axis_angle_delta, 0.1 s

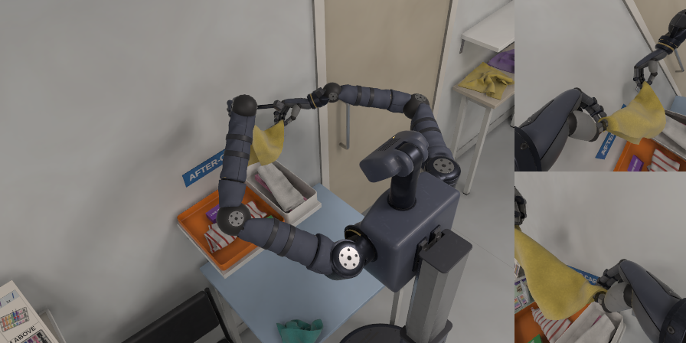R 626 -34 620, -2 77 -64, 92 27 30, 0, tips 16 41 123, 21 57 125, 4 55 125, -13 52 121, -27 54 110. L 572 145 779, 25 -1 -97, -82 54 -22, 0, tips 18 -41 122, 21 -58 125, 5 -56 125, -12 -53 122, -27 -55 109. Base. Camera -460 776 1763, 60 -37 -71, -63 -77 -13

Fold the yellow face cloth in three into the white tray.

right position: -0.1 -0.2 1.2; rotation: -0.93 -0.35 0.07 7.2; thumb: 0.0 0.6 -0.2; index: 0.0 -0.5 -0.1; middle: 0.0 -0.1 -0.1; ring: 0.0 0.1 0.0; little: 0.0 0.1 0.0
left position: 0.0 0.5 -0.3; rotation: 0.32 -0.23 -0.92 3.8; gripper: 0.0; thumb: -0.1 -0.5 -0.2; index: -0.1 0.4 -0.1; middle: 0.0 0.1 0.0; ring: 0.0 0.0 0.0; little: 0.0 0.0 0.0
base: 0.0 0.0 0.0
